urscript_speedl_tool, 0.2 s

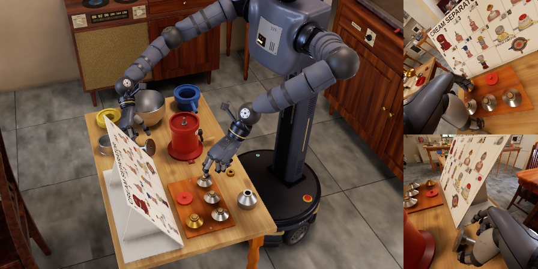R -233 1168 1313, 53 81 -25, -40 -2 -92, 46, tips 15 6 124, 15 91 126, 6 43 75, -10 40 66, -22 39 59. L 50 1076 1063, 0 100 0, 82 0 57, 70, tips 15 -4 125, 24 -89 126, 6 -89 125, -10 -40 66, -22 -39 60. Base. Camera 1228, 0 66 75, 100 0 0

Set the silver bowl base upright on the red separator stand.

speedl(in_tool([-0.008, 0.002, 0.016, -0.03, -0.01, -0.21]), a=5) # right
rq_move(174) # right
set_thumb([0.002, 0.042, 0.000]) # right
set_index([0.000, -0.046, -0.001]) # right
set_middle([0.000, 0.000, 0.000]) # right
set_ring([0.000, 0.000, 0.000]) # right
set_little([0.000, 0.000, 0.000]) # right
speedl(in_tool([0.000, 0.000, 0.000, 0.00, 0.00, 0.00]), a=5) # left
rq_move(69) # left
set_thumb([0.000, 0.000, 0.000]) # left
set_index([0.000, 0.000, 0.000]) # left
set_middle([0.000, 0.000, 0.000]) # left
set_ring([0.000, 0.000, 0.000]) # left
set_little([0.000, 0.000, 0.000]) # left
set_base([0.000, 0.000, 0.00])
